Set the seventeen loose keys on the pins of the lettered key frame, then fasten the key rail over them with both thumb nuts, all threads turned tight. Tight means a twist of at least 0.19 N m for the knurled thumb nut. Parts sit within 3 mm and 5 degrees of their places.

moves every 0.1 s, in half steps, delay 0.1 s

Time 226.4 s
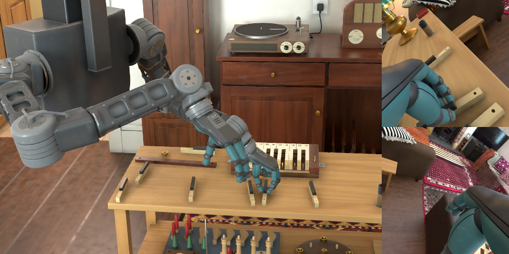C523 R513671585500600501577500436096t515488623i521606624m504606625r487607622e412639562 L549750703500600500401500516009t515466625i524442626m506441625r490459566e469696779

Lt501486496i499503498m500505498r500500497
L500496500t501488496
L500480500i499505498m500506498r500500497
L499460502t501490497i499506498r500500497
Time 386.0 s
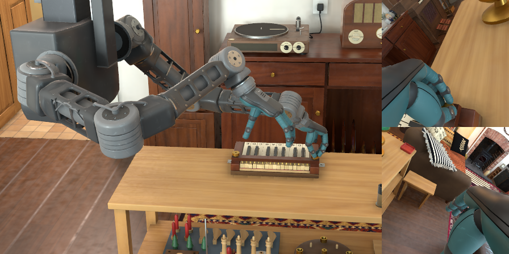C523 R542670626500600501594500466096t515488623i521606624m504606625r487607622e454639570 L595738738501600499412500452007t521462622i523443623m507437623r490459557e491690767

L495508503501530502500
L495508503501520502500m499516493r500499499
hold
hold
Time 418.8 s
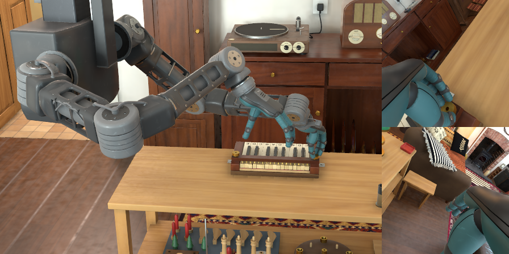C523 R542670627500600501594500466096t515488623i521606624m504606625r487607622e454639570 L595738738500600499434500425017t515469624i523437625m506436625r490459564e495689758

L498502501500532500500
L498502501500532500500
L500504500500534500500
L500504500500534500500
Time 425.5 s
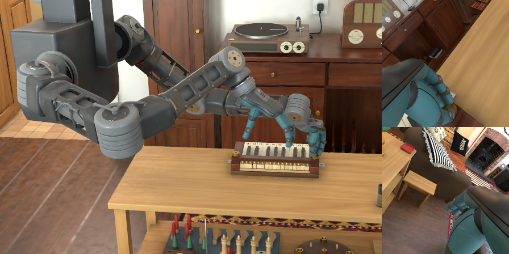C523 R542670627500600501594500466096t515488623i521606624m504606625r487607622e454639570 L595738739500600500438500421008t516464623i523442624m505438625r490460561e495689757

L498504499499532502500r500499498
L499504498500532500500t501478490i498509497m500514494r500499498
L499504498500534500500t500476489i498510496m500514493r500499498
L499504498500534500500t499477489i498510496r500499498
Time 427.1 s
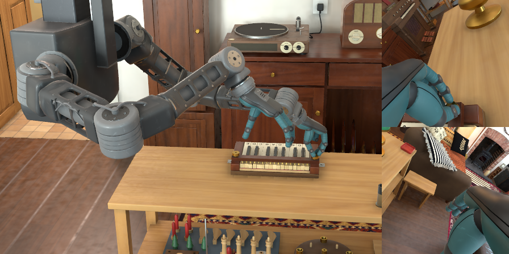C523 R542671627500600501594500466096t515488623i521606624m504606625r487607622e454639570 L595737740501600500405501469007t526463622i523441624m505441625r490457556e489689773

L499506489498526501500
L501500496500498500500
L500500494
hold
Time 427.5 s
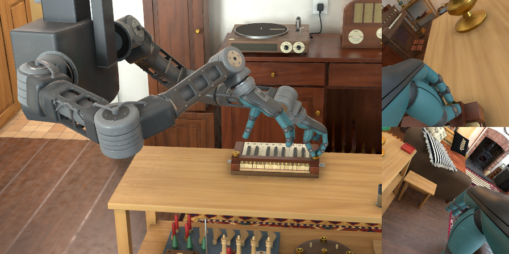C523 R542671627500600501594500466096t515488623i521606624m504606625r487607622e454639570 L595737740500600500402500479006t528463622i524441624m506442624r490457556e489688776

hold
hold
Lt494482493
L502498494t493487496i499505499m500505497r500500501
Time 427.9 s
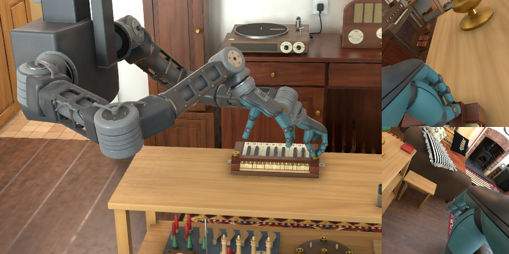C523 R542671627500600501594500466096t515488623i521606624m504606625r487607622e454639570 L595737740500600500403500476006t528463622i524441624m506442624r490457556e489688775

Lt493501500i499497500m500496499r500501505
Lt491512502i500490502m501489501r500504507
Lt490515502i500488501m501488501r500503507
Lt491514502i501490502m501490502r500501506
L499500502t495506500i500496500m500496500
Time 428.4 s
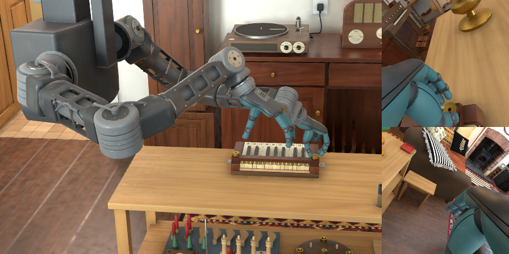C523 R542670626500600501594500466096t515488623i521606624m504606625r487607622e454639570 L595737739500600500403500476027t519474624i523431625m506431625r490460563e489688775

Lm500499500
hold
hold
L498506493500486500500t500499500
L497510489498474499500t500495500i500502500m500502500r500500499
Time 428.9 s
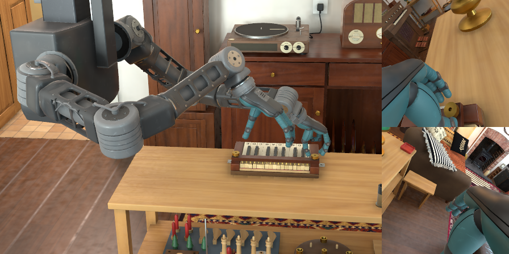C523 R542670626500600501594500466096t515488623i521606624m504606625r487607622e454639570 L595737739500600500403500476033t515477624i523429625m506429625r490460566e489688775

L497508487498466499500t500501500i500499500m500501500r500501500
L501504496500464500500t500496499i500502499m500503499r500500499
L502500501500464500500t500502500i500499500m500499500r500500501
L502500501500464500500
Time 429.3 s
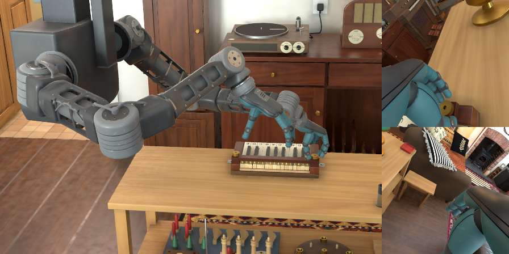C523 R542670626500600501594500466096t515488623i521606624m504606625r487607622e454639570 L594739738500600499410500456030t515475624i523430625m506430625r490460566e490690769

L501500498500464500500i500499501
L501500498500464500500
L500500500502464501500
L500500500502466501500
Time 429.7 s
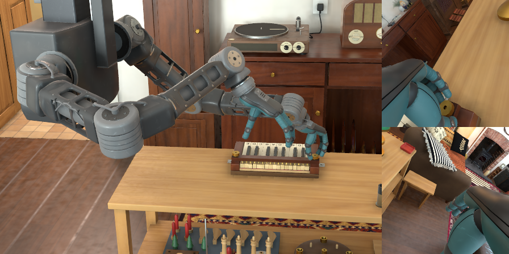C523 R542670626500600501594500466096t515488623i521606624m504606625r487607622e454639570 L595739738500600499425500434032t515476624i524429626m506429625r490460566e493690761

L501498498500478500500
hold
Lm500501500
hold
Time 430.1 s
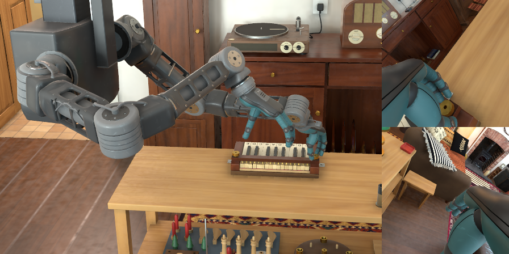C523 R542670626500600501594500466096t515488623i521606624m504606625r487607622e454639570 L595738737500600499436500423032t515476624i523429626m506429625r490460566e495690757

Lt500495501i500507500m500506500
L497502503502500501500t500497500i500503499m500502499
L495504509t501484496i499508498m500508497r500500498
Lt503471488i498513495m499514493r500500497
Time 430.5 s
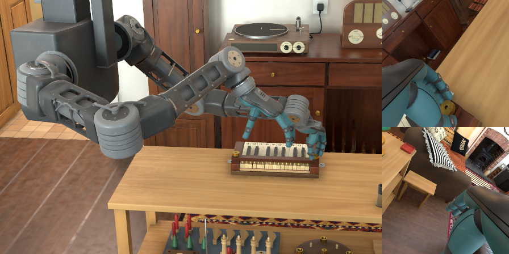C523 R542670627500600501594500466096t515488623i521606624m504606625r487607622e454639570 L594738738500600500436500423025t515473624i524433625m506432625r490460566e495690757

Lt505462481i498519493m499519492r500500497
Lt504472488i498516495m499513495r500500497
L499502502t505473488i498519494m500516494r500500497
Lt505474487i498515495
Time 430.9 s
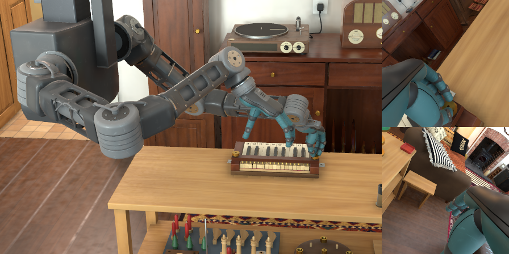C523 R542670627500600501594500466096t515488623i521606624m504606625r487607622e454639570 L594738739500600500436501423008t515462621i523439623m505437623r490460563e494690757

Lt505472485r500500497
Li497513495m499514493
L497508497499502502500t505470484r500499497
L497508497499514502500t505469483m499515492
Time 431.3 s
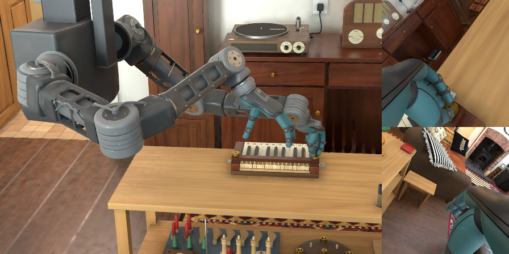C523 R542670627500600501594500466096t515488623i521606624m504606625r487607622e454639570 L594738739501600501436501423007t515462622i523441623m506439624r490460559e494690758

L496508499499526502500t505470484m500514493r500499498
L496508499499534502500
L496508499499536502500t504471484m500513493r500499498e488500538
L496508499499536502500t503472485i499513495
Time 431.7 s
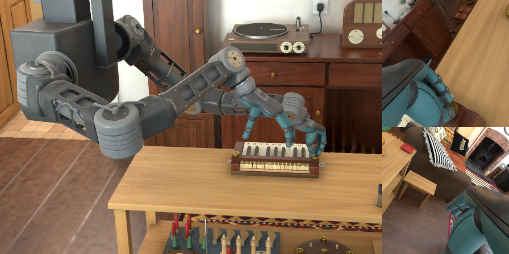C523 R542670627500600501594500466096t515488623i521606624m504606625r487607622e454639570 L594738739500600500424501435007t517462622i522440623m505440624r490458557e492691762

L498508499499536502500
L499510498499536502500t501473486i499512495m500511494r500499500
L499510498499536502500
L499510496500536500500
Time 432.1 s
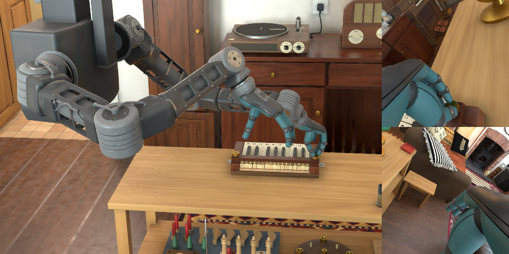C523 R542671627500600501594500466096t515488623i521606624m504606625r487607622e454639570 L594738740500600500410500455007t522463622i522440623m505442623r490457556e490690769

L499510496500534500500
L499510496500524500500t497474486m501507495
hold
Lm500506496
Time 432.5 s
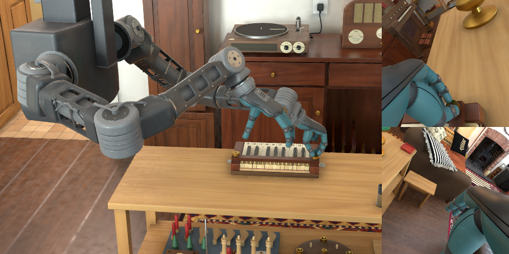C523 R542671627500600501594500466096t515488623i521606624m504606625r487607622e454639570 L594738740501600500404501472006t525463622i522439623m505443622r490457556e488689774

Lt495474487
Lt497475488i499513496
L500510492t496483493i500507498m501502499r500501502
Lt492501500i501497501m501492502r500501505
L500510492t491513503i502490502m501482506r500503509
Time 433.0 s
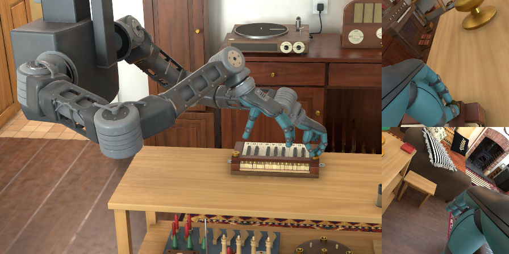C523 R542671627500600501594500466096t515488623i521606624m504606625r487607622e454639570 L594738740501600500404501473005t524463622i521439623m505447620r490458557e488689774

L500510494501502502500t491515502i502488502r500502508
Lt492517502i502490501m501486504
Lt495511501i501497501m501486505
Lt499503500m501484505
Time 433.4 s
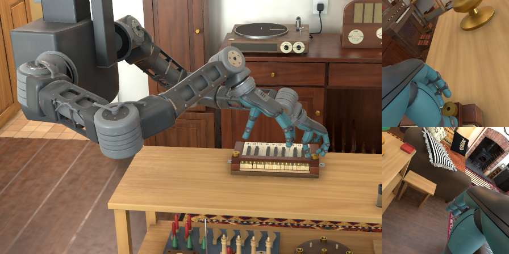C523 R542670626500600501594500466096t515488623i521606624m504606625r487607622e454639570 L595738739500600501404501474030t514478624i524428625m506438621r490460566e489689774

Lt501498500i500501500m500483505
Lt502497500m500481506
Lm500494502
Lt501497500i500502500m500506499
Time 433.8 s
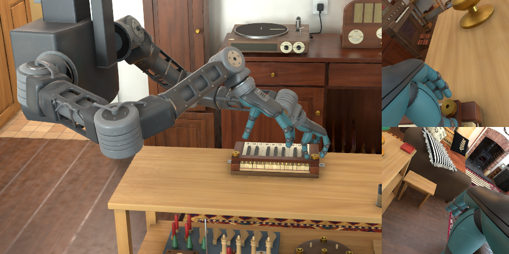C523 R542671627500600501594500466096t515488623i521606624m504606625r487607622e454639570 L594739739500600501404500474038t514478624i524429625m506420627r490460566e489689774

L500502500
L498504499t500492500i500508500m500513499
L498504499t500489500i500511500m500513499
Li500506500m500512500
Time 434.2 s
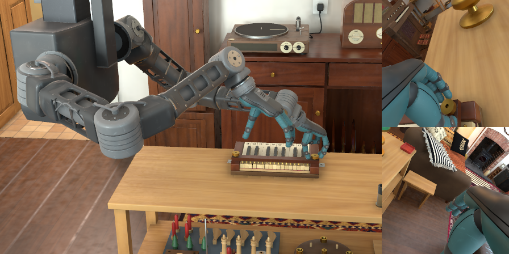C523 R542670627500600501594500466096t515488623i521606624m504606625r487607622e454639570 L594739739500600501404500474026t515473624i524433626m506431626r490460566e488689774

Lt500496500i500500499m500503500
L498502499t501496498i499504498m500502498
Lt501487495i498509497m499506496r500500498
Lt502480493i498513497m499511495r500500497
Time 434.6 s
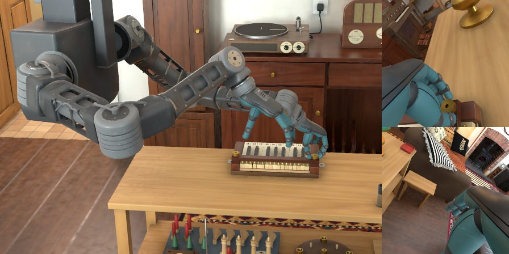C523 R542670627500600501594500466096t515488623i521606624m504606625r487607622e454639570 L594739739500600501404500474019t515470624i524435625m507435626r490460566e488689774

Lt502479492i498513496m499512495
Lr500500497
Lr500500497
Lt502480493
Lr500500497
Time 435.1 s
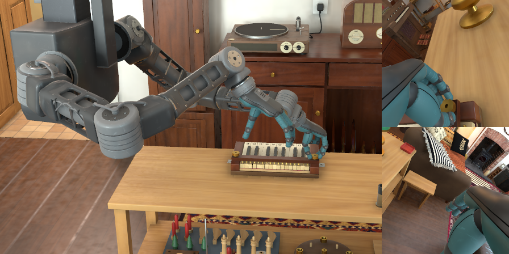C523 R542670626500600501594500466096t515488623i521606624m504606625r487607622e454639570 L594740739500600501404500474017t515469624i524437625m506436625r490460562e488689774

Lt501487496i499509498m500507497
Lt502484495i498510497m500508497r500499497
Lt502482494i498511497m500510496
Lr500499498
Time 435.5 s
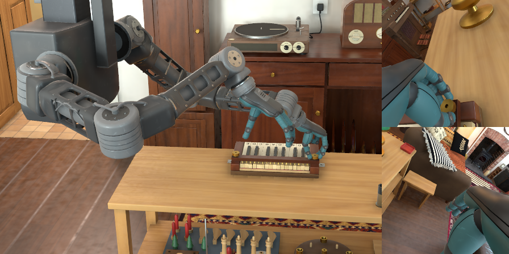C523 R542670626500600501594500466096t515488623i521606624m504606625r487607622e454639570 L594739739500600501404500474017t515469624i524436626m506436625r490459558e488689774

Lt502480493i498513496m500511496r500499499
Lr500499499
Lr500499499
L498500499500502500500t502476491i498514495m499512495r500499499
L498500499500512500500t503474490i497515495m499513494
L498500499500526500500
L499500502499534502500t503473490m500513494
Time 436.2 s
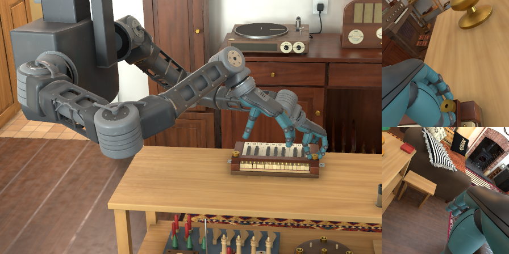C523 R542670626500600501594500466096t515488623i521606624m504606625r487607622e454639570 L594739739500600501403500477017t515469624i524437625m506437625r490457556e488689774

L499500502499534502500t502473489i498516494
L498500499500534500500
L498502499500534500500t500481493i499514496m500507497
L499502498500534500500t500480492i498515495m500508496
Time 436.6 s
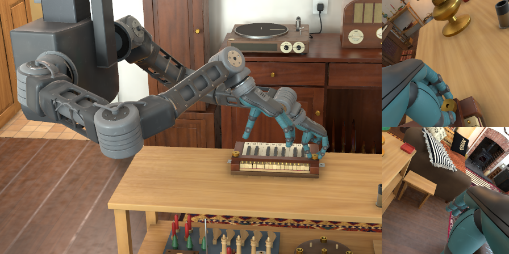C523 R542670627500600501594500466096t515488623i521606624m504606625r487607622e454639570 L594739740500600501400500500015t516468624i524436626m506439625r490457556e488687779

L499500498499534502500t500477491i497517494m500509496
L499500496498526501500t500475489i497519493
L497502495498518499500t499475490m500509496
L497500495500514500500
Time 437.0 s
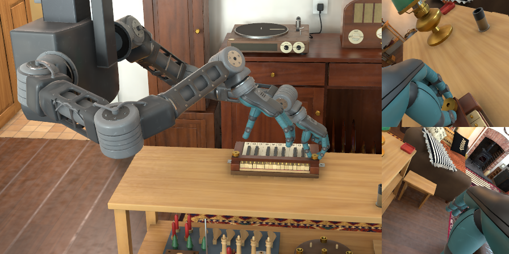C523 R542670627500600501594500466096t515488623i521606624m504606625r487607622e454639570 L595739740500600500403500523015t518468624i523435626m506440624r490457556e488684782

L497500495500512500500t497475490m500507497
L497500495499512502500
L497500495500512500500
L499500496500512500500
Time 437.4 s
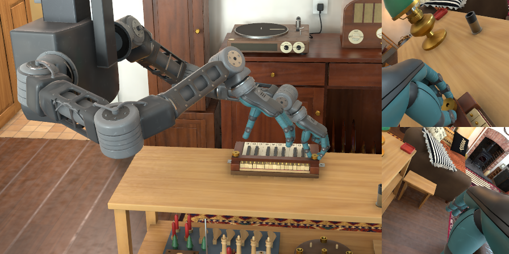C523 R542670627500600501594500466096t515488623i521606624m504606625r487607622e454639570 L594739740500600501405500530014t518467623i525435626m505440624r490457556e489683783

L499500496500512500500
L499500496499512502500
L499500496499514502500t495476490m501508496
L499500496500514500500
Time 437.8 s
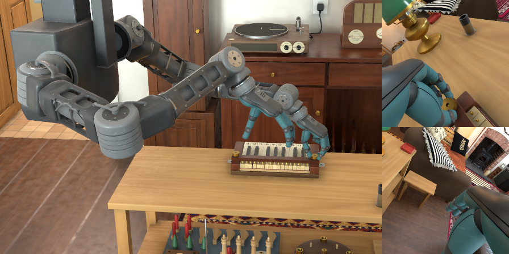C523 R542670627500600501594500466096t515488623i521606624m504606625r487607622e454639570 L594739740500600501408500538014t518467623i525435626m505440624r490457556e490682783

L499500496498512499500
hold
hold
L497500495500502500500t493476490i496520493m501507497
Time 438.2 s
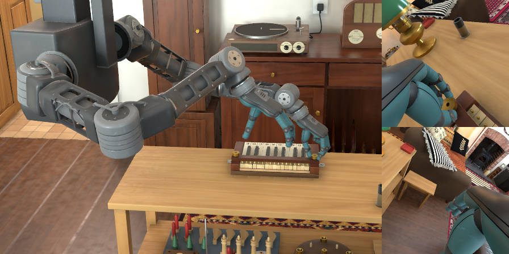C523 R542670627500600501594500466096t515488623i521606624m504606625r487607622e454639570 L595739740500600500410500544014t518467624i525435626m505440624r490457556e490682784

hold
L499500498500500500500
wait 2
Lt492476490
L500500500500500500500
hold
